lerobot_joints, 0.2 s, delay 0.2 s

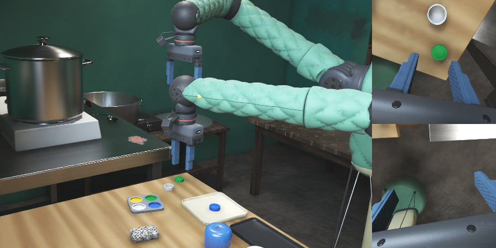R joints -10 118 17 112 117 -84 28, 620 -522 252, 0 0 -100, 0 -100 0, 110. L joints 95 -11 -93 66 95 -88 77, 751 -382 60, 0 0 -100, 0 -100 0, 44. Torso joints 548. Camera 1543 400 507, -69 -67 -29, -71 71 4
{"right_j1.pos": -10.3, "right_j2.pos": 117.8, "right_j3.pos": 17.2, "right_j4.pos": 112.2, "right_j5.pos": 116.9, "right_j6.pos": -84.5, "right_j7.pos": 27.7, "right_grip.pos": 100, "left_j1.pos": 94.7, "left_j2.pos": -11.0, "left_j3.pos": -93.1, "left_j4.pos": 66.1, "left_j5.pos": 95.5, "left_j6.pos": -87.7, "left_j7.pos": 76.9, "left_grip.pos": 40, "t1.pos": 547.8}

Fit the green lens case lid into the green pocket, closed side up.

{"right_j1.pos": -10.3, "right_j2.pos": 117.8, "right_j3.pos": 17.3, "right_j4.pos": 112.2, "right_j5.pos": 116.9, "right_j6.pos": -84.5, "right_j7.pos": 27.7, "right_grip.pos": 100, "left_j1.pos": 94.1, "left_j2.pos": -11.7, "left_j3.pos": -93.4, "left_j4.pos": 65.6, "left_j5.pos": 94.9, "left_j6.pos": -87.1, "left_j7.pos": 77.2, "left_grip.pos": 40, "t1.pos": 547.7}
